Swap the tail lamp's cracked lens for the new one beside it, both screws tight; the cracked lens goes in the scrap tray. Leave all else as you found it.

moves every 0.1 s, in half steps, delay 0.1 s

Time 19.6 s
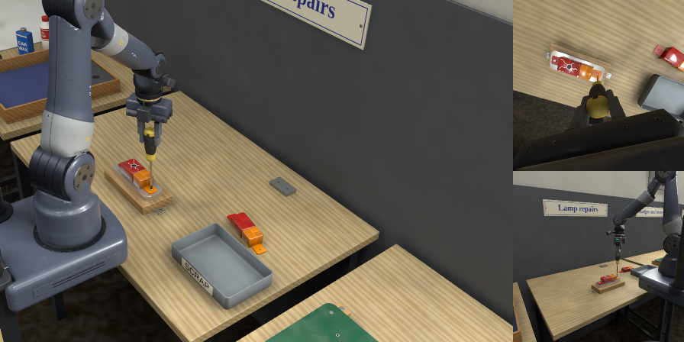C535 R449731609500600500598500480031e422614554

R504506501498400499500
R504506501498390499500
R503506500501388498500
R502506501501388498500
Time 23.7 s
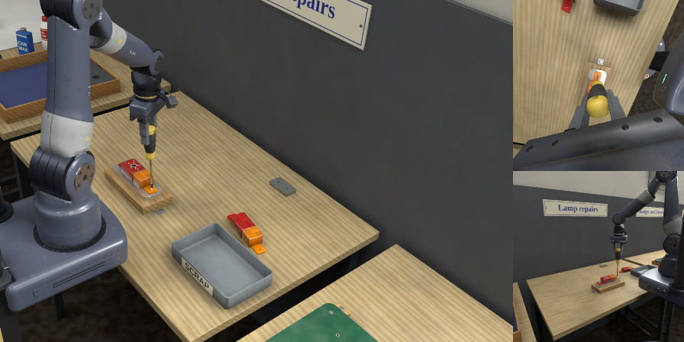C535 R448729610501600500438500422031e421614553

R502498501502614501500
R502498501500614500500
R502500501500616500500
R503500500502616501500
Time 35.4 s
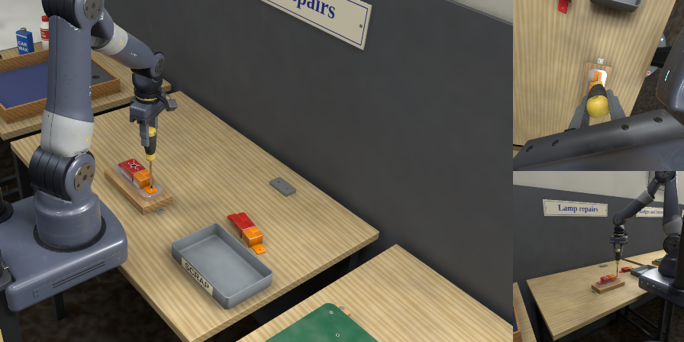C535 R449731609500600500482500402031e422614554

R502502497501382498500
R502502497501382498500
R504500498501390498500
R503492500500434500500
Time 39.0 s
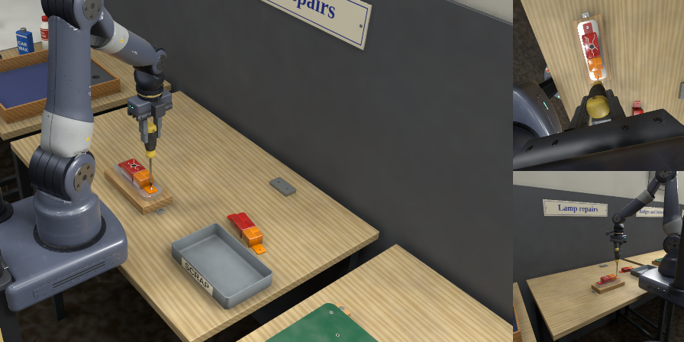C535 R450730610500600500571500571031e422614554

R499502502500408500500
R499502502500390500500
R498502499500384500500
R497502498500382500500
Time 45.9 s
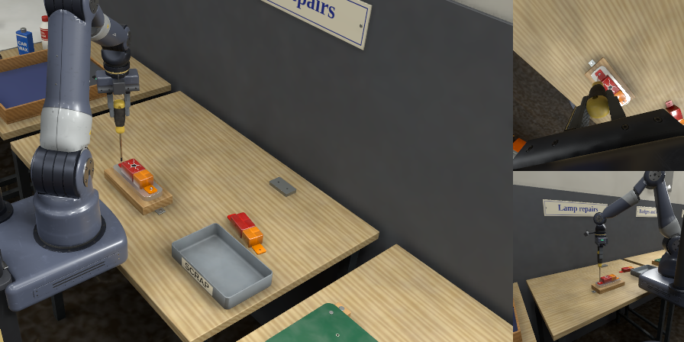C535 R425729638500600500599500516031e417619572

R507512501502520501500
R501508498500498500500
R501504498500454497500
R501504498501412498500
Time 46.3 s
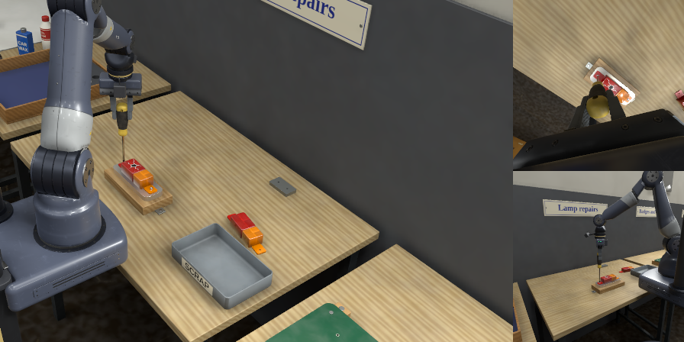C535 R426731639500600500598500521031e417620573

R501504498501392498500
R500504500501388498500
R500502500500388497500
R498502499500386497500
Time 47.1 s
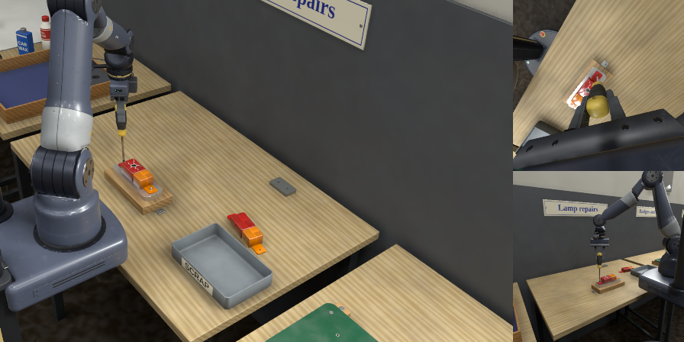C535 R426731639500600501471499596031e417620573

R498502496500388497500
R499502494498386499500
R501502496498388499500
R501502493498390499500
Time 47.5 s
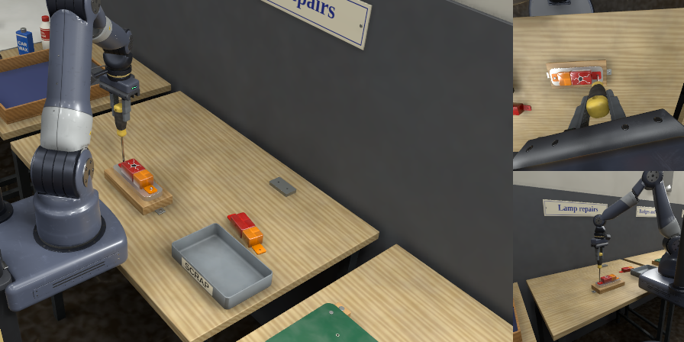C535 R425731639500600501409499542031e417620573

R501502493500388497500
R501502493500386497500
R502502494498388496500
R504502495498390496500
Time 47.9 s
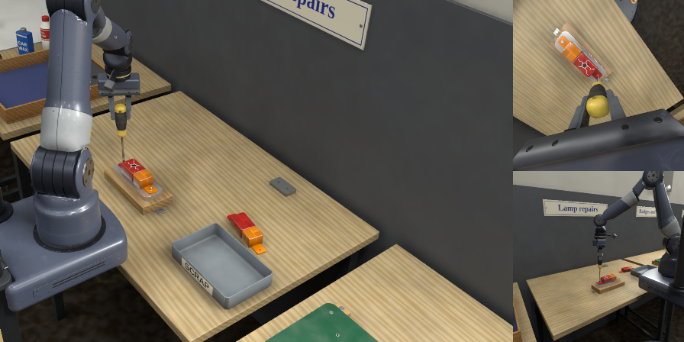C535 R425731639500600501408500461031e417619572

R504502495500388497500
R505502494500390497500
R504502495500388497500
R504502495500388497500
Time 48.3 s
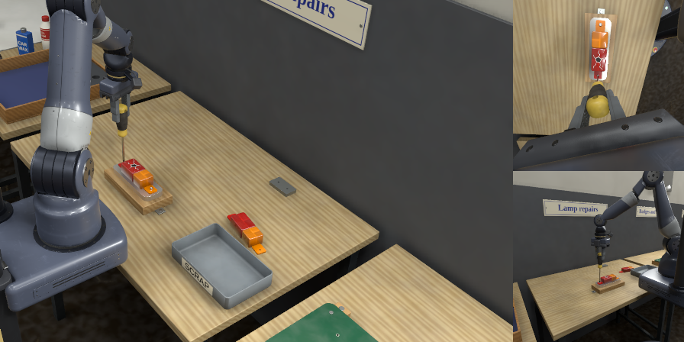C535 R425731638499600501467500405031e417619572

R504502495500386497500
R505502496500388497500
R504502498500388497500
R504502498500390497500
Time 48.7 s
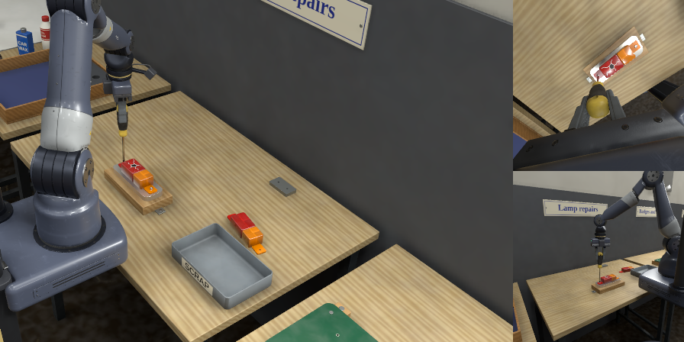C535 R426731638499600500548501412031e417620573

R504502498501386496500
R504502498500396497500
R504502498500434497500
R502502497501474498500
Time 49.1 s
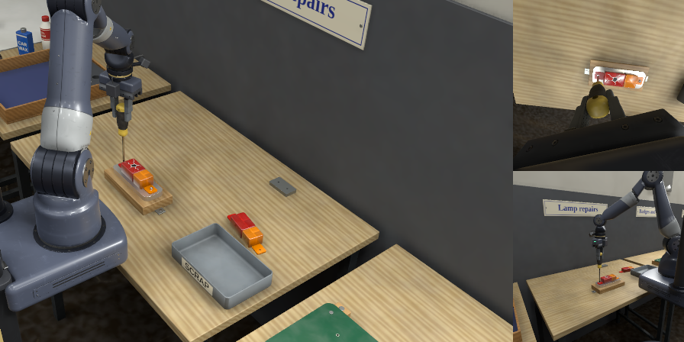C535 R426731639499600500593501464031e417620573

hold
hold
R502494497
R502486497500508497500
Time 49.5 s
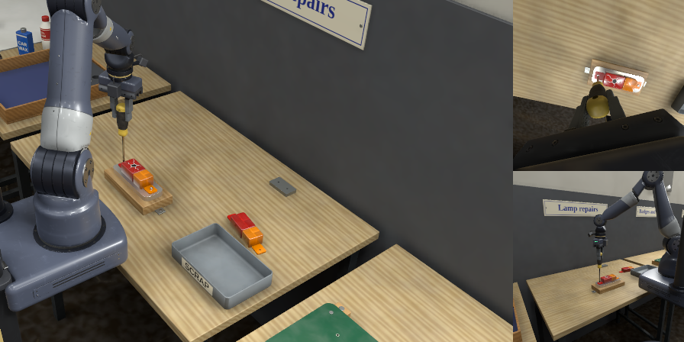C535 R426731638499600500594501466031e417619572

R502486497498548499500
R500492497500592500500
R500498497500612500500
R498498496500614500500
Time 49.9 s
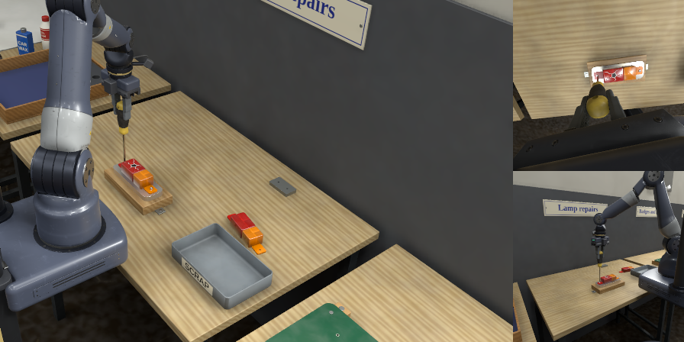C535 R426729638501600500560500420031e417619571

R498498496502616501500
R497498498502616501500
R498498499499614502500
R498500499499616502500
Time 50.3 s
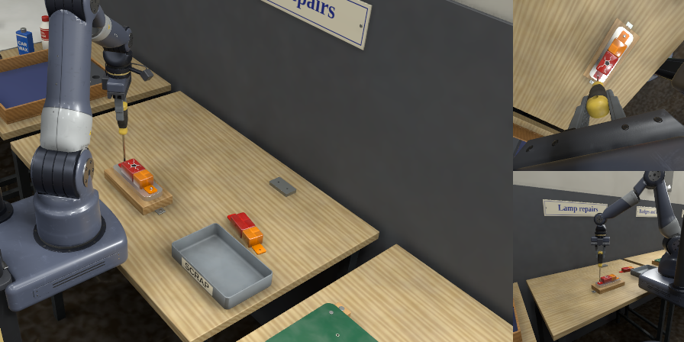C535 R426729638500600500466500406031e417619571

R498500499500616500500
R498498499500616500500
R500498500502614501500
R501498498502616501500
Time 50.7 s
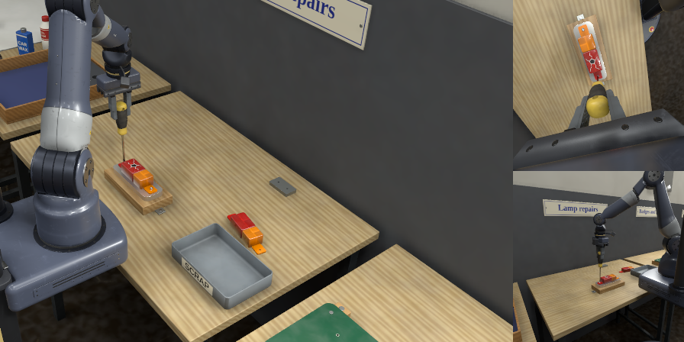C535 R425729638500600500406500465031e416619572

R501498498499614502500
R500498500499618502500
R502498501500616500500
R503498500500614500500
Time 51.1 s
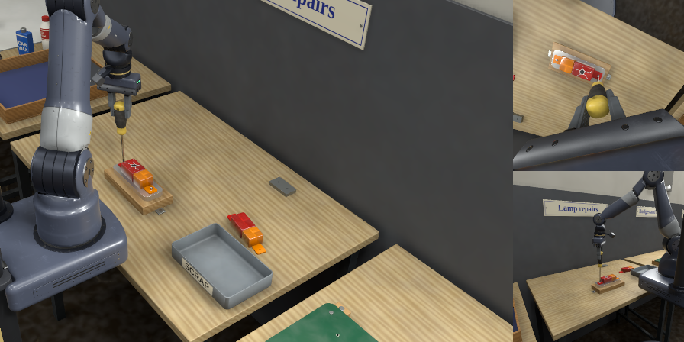C535 R425729639500600500409500541031e416619572

R501498498502616501500
R501498498502618501500
R504498498500616500500
R504498498500616500500
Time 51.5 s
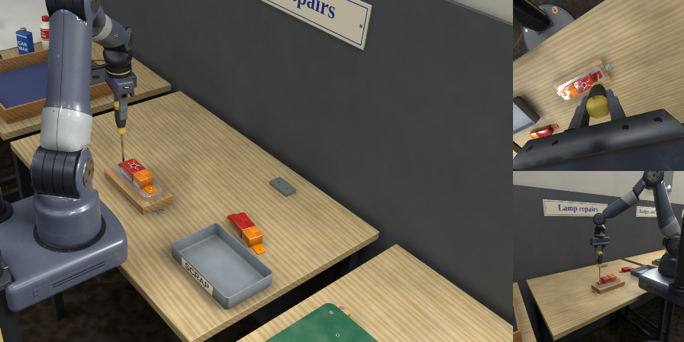C535 R426729639500600500473500596031e417619572

R501498498500616500500
R502498497502608501500
R502500497502566501500
R501498498500524500500
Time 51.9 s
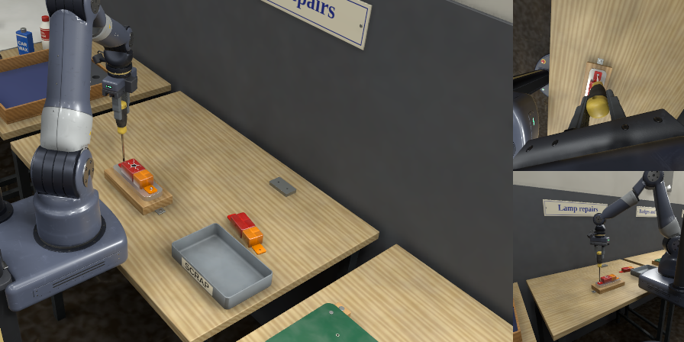C535 R426729639500600501544499590031e417619572

hold
hold
R501508496
R500516497499492502500
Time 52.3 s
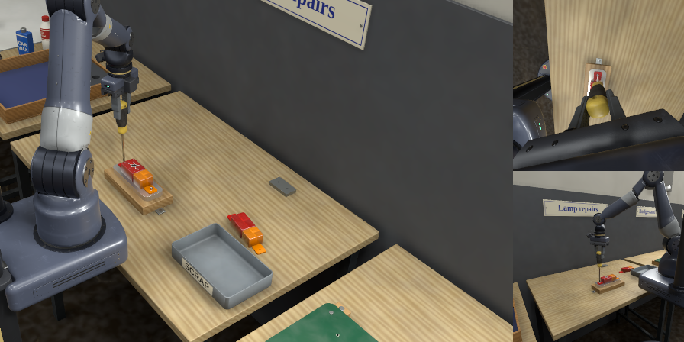C535 R426730639500600500544500590031e417619572

R500512497499454502500
R500504497500412500500
R498504496500392500500
R498504496500388500500
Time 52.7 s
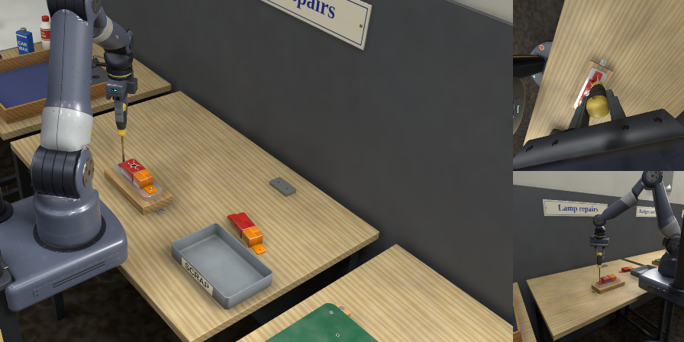C535 R426731639500600500492500600031e417620573

R498504496500388500500
R499504494500388500500
R499504494498386499500
R499502494498394499500
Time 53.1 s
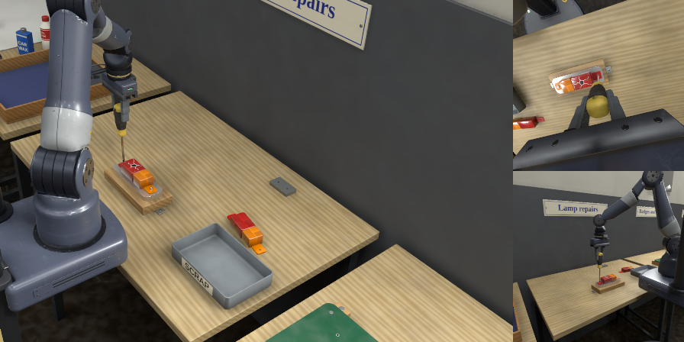C535 R425731639500600501420500560031e417620573

R499494494497434500500
R501486496497482500500
R502486497499542502500
R501494498500588500500
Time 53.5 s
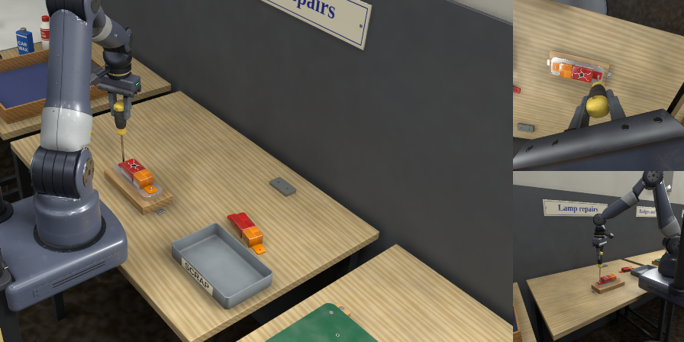C535 R425729639500600500417500556031e417619572

R503498500500608500500
R503498500500610500500
R503498500500614500500
R501498498500612500500
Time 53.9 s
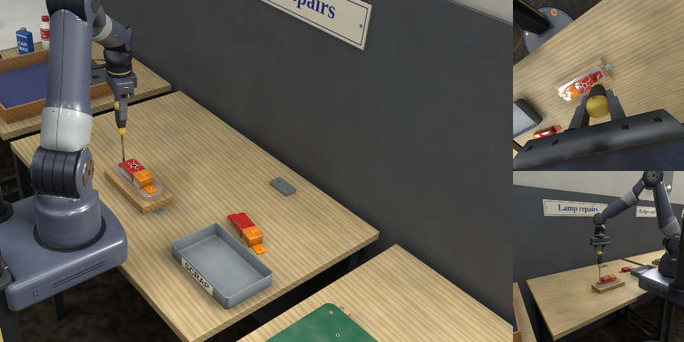C535 R426729639500600500476500597031e417619572

R501498498500612500500
R502498497502604501500
R502498497502564501500
R502498497500522500500
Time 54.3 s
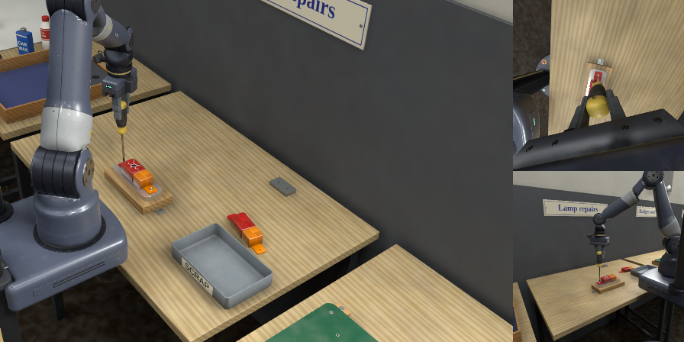C535 R426729639500600500543500590031e417619572

R501498498
R500498497500500500500
R500500497
R498508499
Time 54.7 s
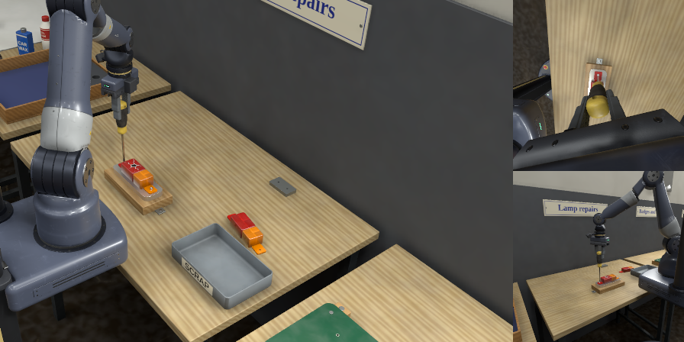C535 R426729639500600500545500589031e417619572

R498514499500492500500
R498510499500452500500
R498502496500408500500
R498502496500388500500
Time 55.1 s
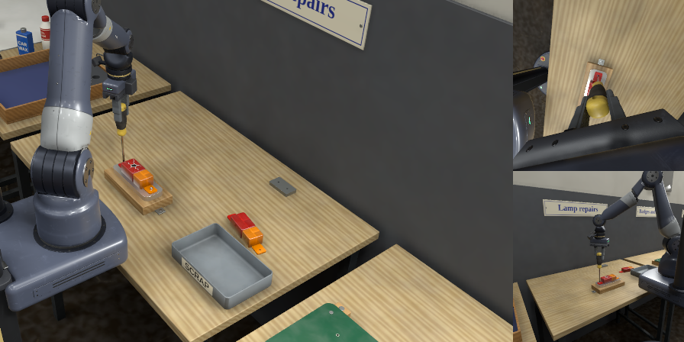C535 R425731639500600500512500599031e417620573

R499502494500382500500
R499502494500382500500
R499502494500382500500
R499502494498384499500
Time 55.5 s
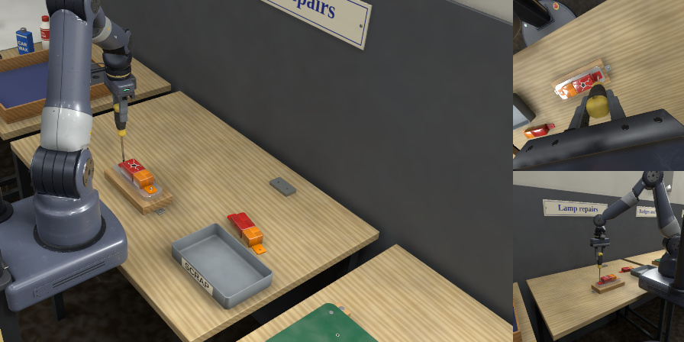C535 R425731639500600501431500572031e416619573

R501502496497384500500
R502502494497382500500
R502502494500384500500
R503502492500382500500
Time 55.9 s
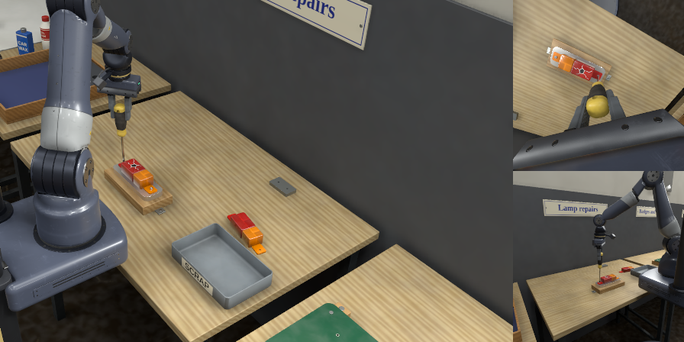C535 R425731638500600501402500482031e417619572

R502502494498382499500
R502502494498382499500
R504502495498384499500
R504502495498384499500
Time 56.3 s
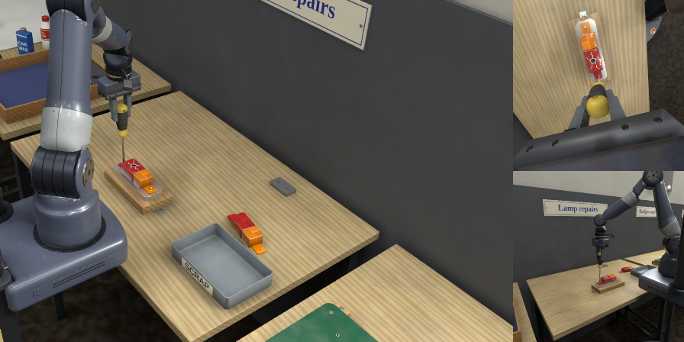C535 R426731638499600501451500413031e417619572

R504502495500382497500
R502502497500384497500
R504502498500382497500
R504502498498384499500
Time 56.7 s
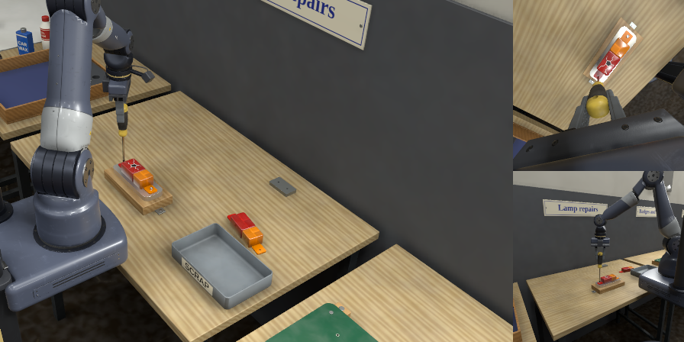C535 R426731638500600501525501403031e417619572

R504502498500382497500
R501502498501380498500
R501500498501392498500
R501492498500430500500
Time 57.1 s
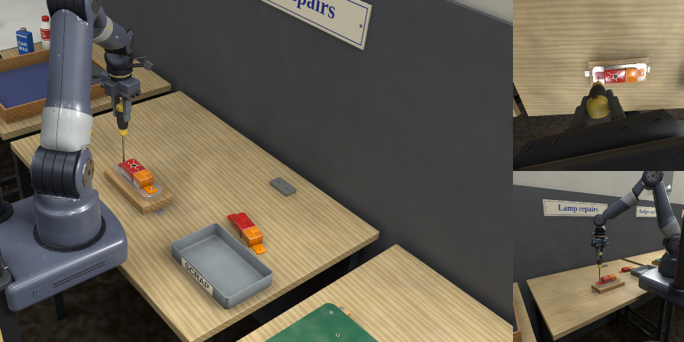C535 R426731639500600500589500455031e417620573

R502484497500482500500
R502486497500544500500
R502492497500592500500
R501498496500612500500
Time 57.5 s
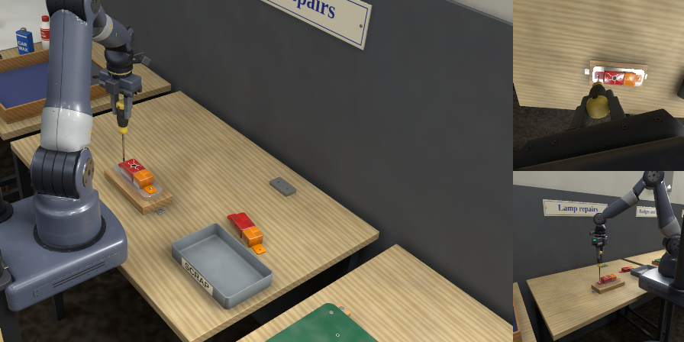C535 R426729639500600500576500435031e417619571

R499498494500616500500
R498498496500614500500
R500498497499616502500
R500500497499616502500
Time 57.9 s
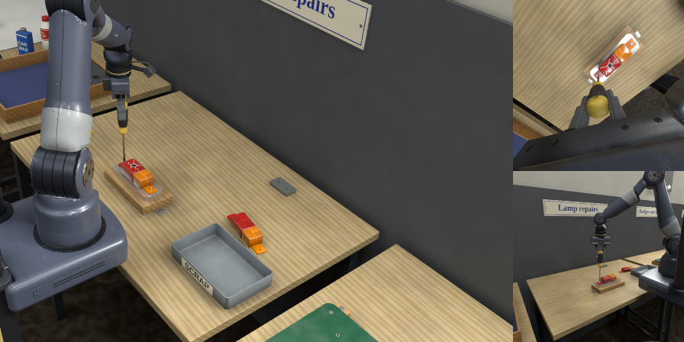C535 R426729638500600500499500400031e417619571

R500498497500614500500
R498498496500616500500
R497498498499616502500
R498498499499616502500
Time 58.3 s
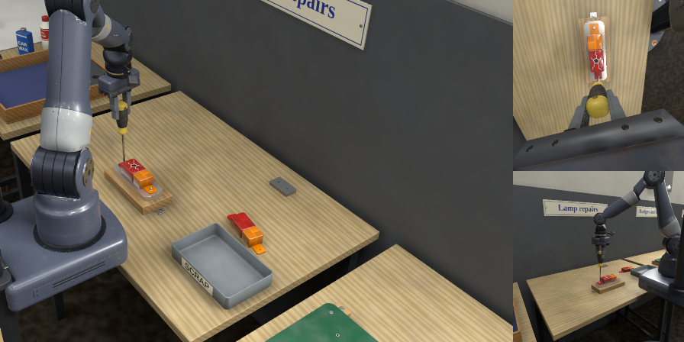C535 R425729638500600500423500437031e417619571

R498498499500616500500
R498498499500616500500
R500498500500618500500
R502500501500618500500
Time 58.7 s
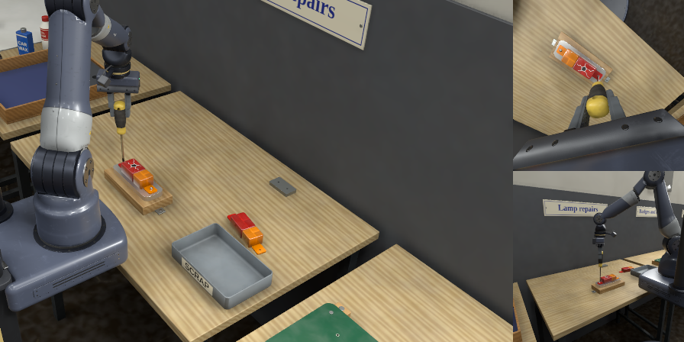C535 R425729638500600500402500519031e416619571

R500500500502618501500
R500498500502616501500
R501496498500616500500
R503498500499614502500
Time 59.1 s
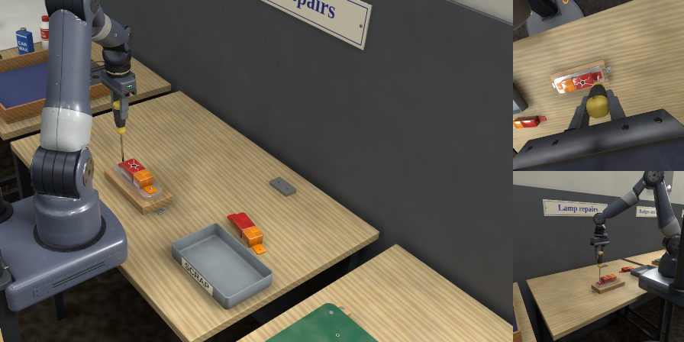C535 R425729639500600500453500588031e416619572

R503498500502616501500
R503498500500616500500
R501498498500606500500
R501500498500568500500
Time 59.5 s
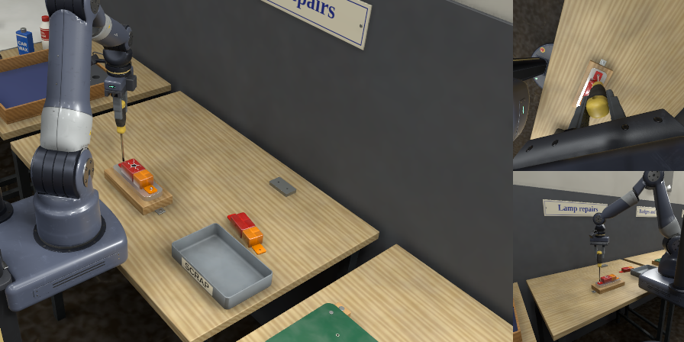C535 R425729639500600500541500591031e417619572

R502498497500524500500
hold
R500498497
R500500497
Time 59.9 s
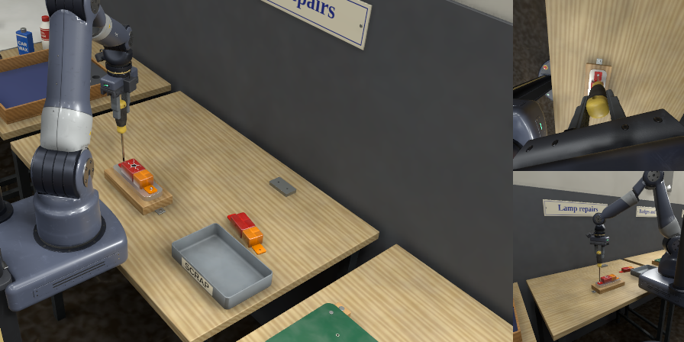C535 R425729639500600500545500589031e417619572

R500508497
R502516497502492501500
R501512498502450501500
R500504497500408500500
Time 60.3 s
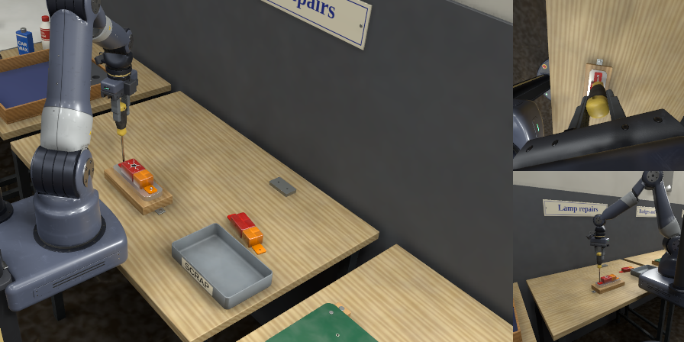C535 R426731639500600500530500595031e417620573

R498502496500388500500
R498502496500382500500
R498502496500382500500
R499502494500384500500
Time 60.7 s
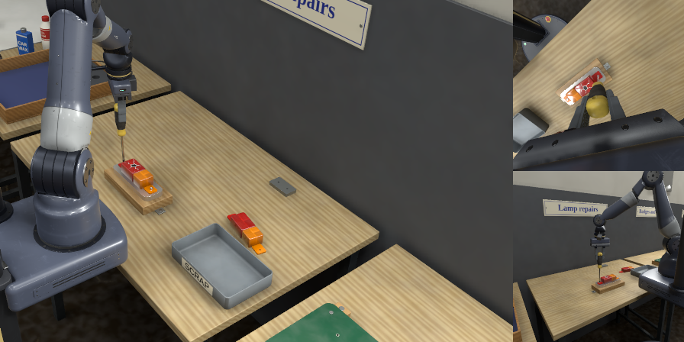C535 R425731639500600501448500586031e417620573

R499502494500382500500
R499502494500382500500
R501502496498382499500
R501502496498382499500
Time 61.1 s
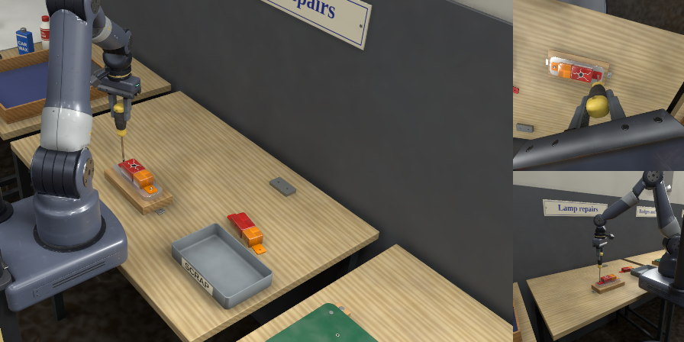C535 R425731639500600501400500503031e417619572

R502502494498382499500
R502502494500384500500
R502502494500382500500
R504502495498384499500
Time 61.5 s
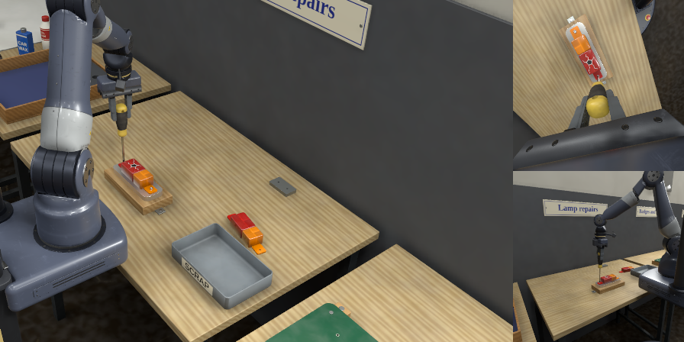C535 R425731638500600501426500433031e417619572

R502502497498382499500
R502502497498382499500
R502502497500382497500
R502502497501384498500
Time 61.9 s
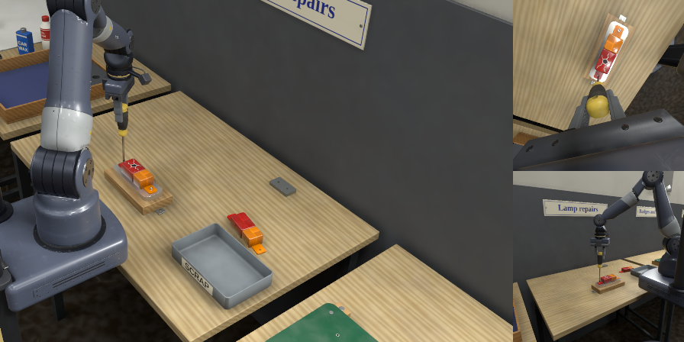C535 R426731638500600501516501401031e417619572

R502502497501384498500
R502502497500384497500
R501502498500382497500
R503500500498390499500
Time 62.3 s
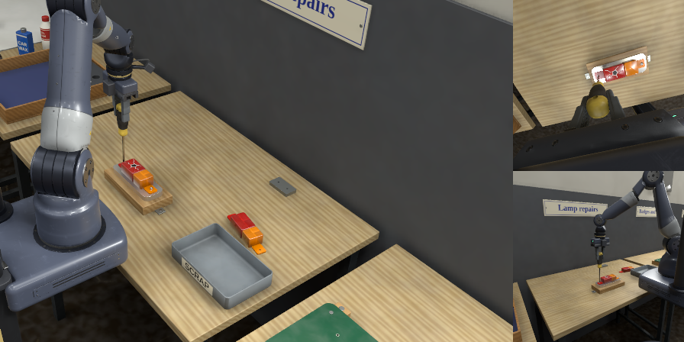C535 R426731639500600501579501439031e417619572

R501492498500430500500
R502484497500484500500
R501484496500544500500
R501494496500592500500
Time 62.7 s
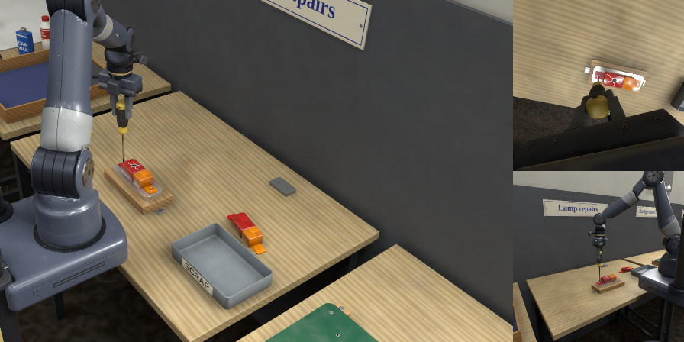C535 R426729639500600500588500452031e417619571

R501498496500610500500
R500498497500616500500
R500498497499616502500
R500498497499616502500
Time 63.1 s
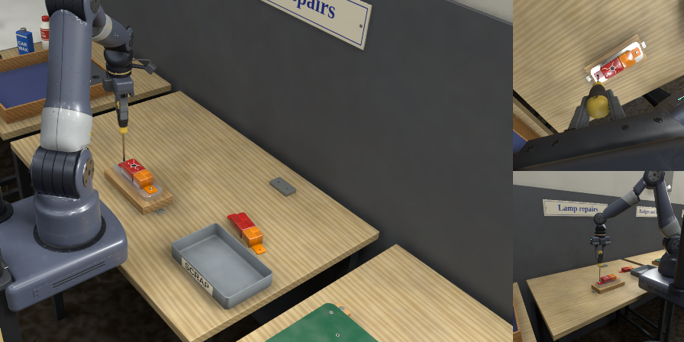C535 R426729638500600500511500401031e417619571

R500498497500618500500
R498498496500618500500
R498498496499614502500
R498498499499614502500
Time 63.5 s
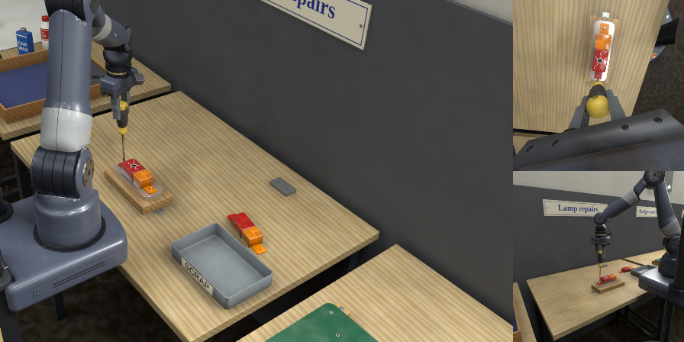C535 R425728638500600500438500421031e417619571

R498500499500616500500
R498500499500616500500
R500498500499614502500
R500498500499616502500
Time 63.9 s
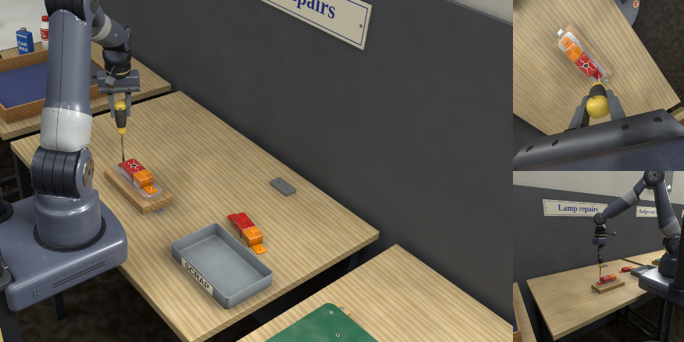C535 R425729638500600500400500497031e416619571

R500498500500618500500
R501498498500616500500
R501498498502614501500
R501498498502614501500
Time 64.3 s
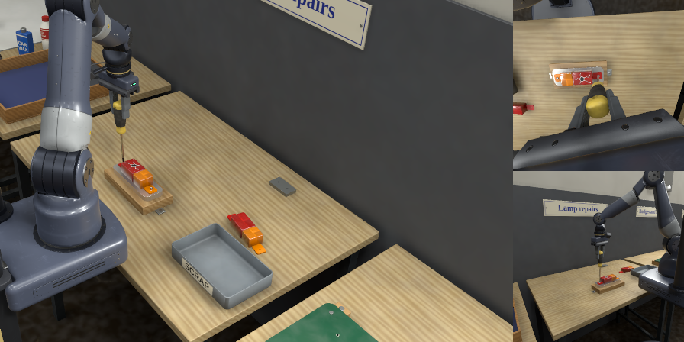C535 R425729639500600500434500575031e416619571

R503498500500616500500
R503498500499618502500
R503498500499618502500
R501498498500608500500
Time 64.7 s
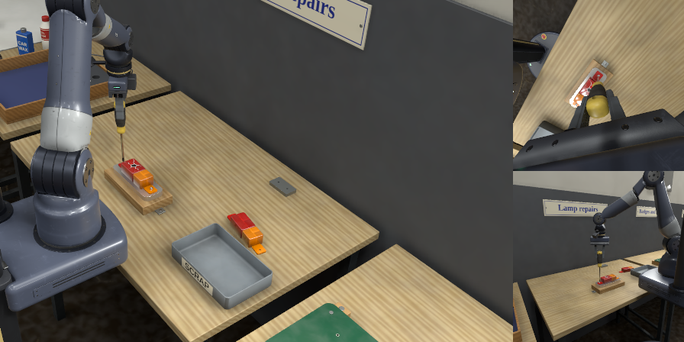C535 R425729639499600500517500599031e417619572

R501498498500566500500
R500498497500524500500
hold
hold
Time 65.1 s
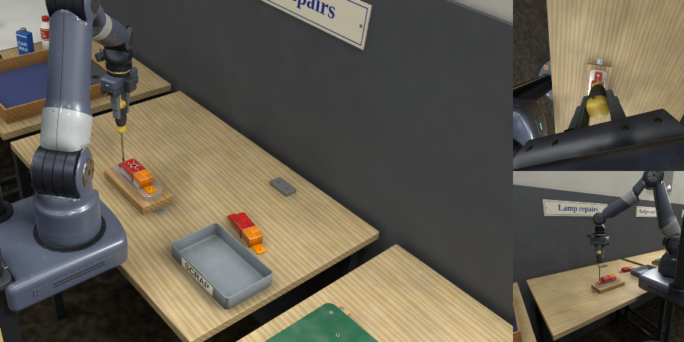C535 R425729639500600500545500590031e417619572

R502508497
R502516497500494500500
R501512498501452498500
R498504496501408498500
